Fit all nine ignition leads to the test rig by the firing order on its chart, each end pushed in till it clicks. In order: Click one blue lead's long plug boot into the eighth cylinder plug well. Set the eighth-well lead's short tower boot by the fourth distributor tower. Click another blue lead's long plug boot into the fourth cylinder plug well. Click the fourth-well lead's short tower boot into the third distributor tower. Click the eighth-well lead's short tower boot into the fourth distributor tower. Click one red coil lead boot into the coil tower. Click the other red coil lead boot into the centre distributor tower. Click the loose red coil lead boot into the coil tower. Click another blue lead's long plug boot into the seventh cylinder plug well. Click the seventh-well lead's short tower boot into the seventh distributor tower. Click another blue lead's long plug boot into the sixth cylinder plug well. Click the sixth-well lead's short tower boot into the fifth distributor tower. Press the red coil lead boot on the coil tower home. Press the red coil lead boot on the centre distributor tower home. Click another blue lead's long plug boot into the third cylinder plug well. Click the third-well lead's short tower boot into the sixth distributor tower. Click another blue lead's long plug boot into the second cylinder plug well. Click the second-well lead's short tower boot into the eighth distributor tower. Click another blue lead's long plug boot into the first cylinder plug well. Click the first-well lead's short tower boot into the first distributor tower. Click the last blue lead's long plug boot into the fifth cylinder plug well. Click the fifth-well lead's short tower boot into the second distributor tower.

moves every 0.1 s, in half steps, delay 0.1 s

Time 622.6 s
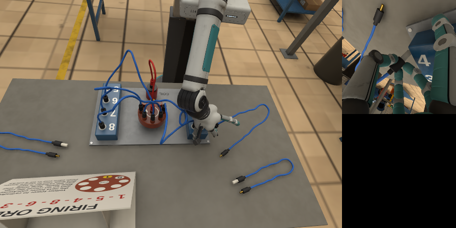C559 R563664338552584513476500597017t500484646i589471646m509512646r489514646l411471645e542546408

R494496501495500513500
R496496502
Rm498497498r506490494
hold
hold
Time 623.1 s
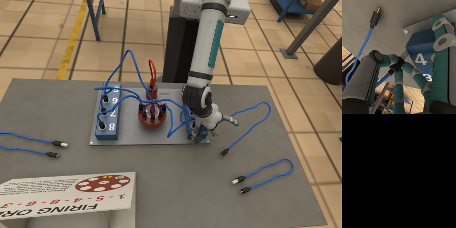C559 R563664337547587511476501597015t500484646i589471646m509511645r489514646l411471645e543543409

hold
hold
hold
hold
Rm498499499
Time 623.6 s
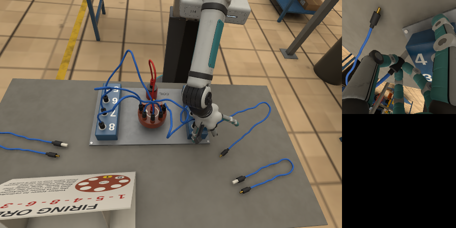C559 R563664337547587511476501597015t500484646i589471646m509511645r489514646l411471645e543543409

hold
hold
hold
hold
hold
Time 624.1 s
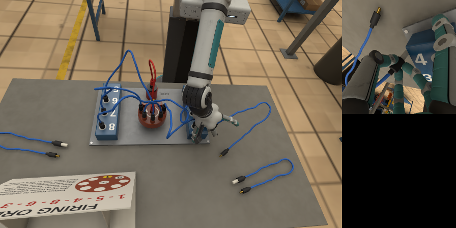C559 R563664337547587511476501597015t500484646i589471646m509511645r489514646l411471645e543543409

R507496505501500502500
R517494507
R526492507m497499499r506489493
R532490507
R538486504
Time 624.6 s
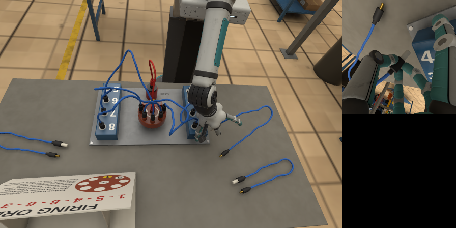C559 R568663339546588511476500597015t500485646i589471646m508511645r489514646l411471645e546541409

R542482504
R543482506
R543482506
R542482504
R538486504m496494496r508492495
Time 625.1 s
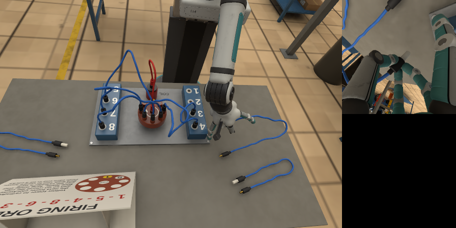C559 R579659339546588511476500597015t500485646i589471646m508512645r489513646l411471645e551538410

R521490503
hold
Rt500506497m498497498r505494496
hold
R496496506500502496500
